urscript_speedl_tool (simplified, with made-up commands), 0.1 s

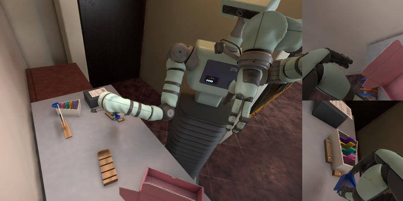R -126 573 580, 9 100 1, -3 -1 100, 16, tips 12 20 104, 13 59 105, 5 38 53. L 221 220 265, 0 100 0, 27 0 96, 81, tips 13 10 103, 18 -89 104, 3 -90 105. Base. Camera 693, 8 61 79, 99 -13 0

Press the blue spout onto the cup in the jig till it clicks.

right: speedl(in_tool([-0.011, 0.070, 0.002, 0.09, -0.01, 0.69]), a=5)
right: rq_move(252)
right: set_thumb([0.000, 0.000, 0.000])
right: set_index([0.000, 0.000, 0.000])
right: set_middle([0.000, 0.000, 0.000])
left: speedl(in_tool([0.000, 0.000, 0.000, 0.00, 0.00, 0.00]), a=5)
left: rq_move(0)
left: set_thumb([0.000, 0.000, 0.000])
left: set_index([0.000, 0.000, 0.000])
left: set_middle([0.000, 0.000, 0.000])
set_base([0.000, 0.000, 0.00])
